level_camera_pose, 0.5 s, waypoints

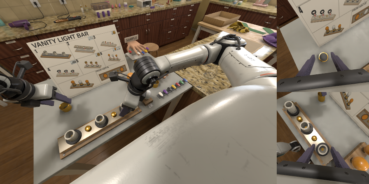R -67 424 242, -35 93 8, 21 0 98, 70. L -381 409 262, -6 93 36, 99 0 16, 70. Base. Head -32 52. Camera 1331, 0 78 62, 100 0 0
R483606310465593508521500598070 L405602315494593536599500516070 B500500500 E500500

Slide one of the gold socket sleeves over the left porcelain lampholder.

R484599311466594508524500597070 L405607315
